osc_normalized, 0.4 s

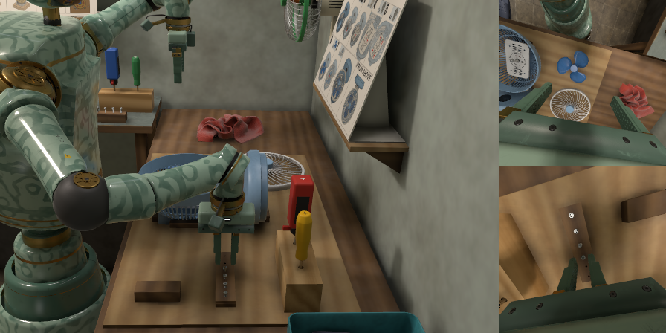R 476 -320 62, 0 0 -100, -100 2 0, 21. L 351 211 310, 0 0 -100, 0 100 0, 110. Base. Camera 449 -1219 700, 7 90 -43, 100 -6 4

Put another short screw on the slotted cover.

[0.001, 0.002, -0.123, -0.004, -0.009, 0.000, 0.63, 0.000, 0.000, 0.000, 0.000, 0.000, 0.000, -1.00, 0.000, 0.000, 0.000]
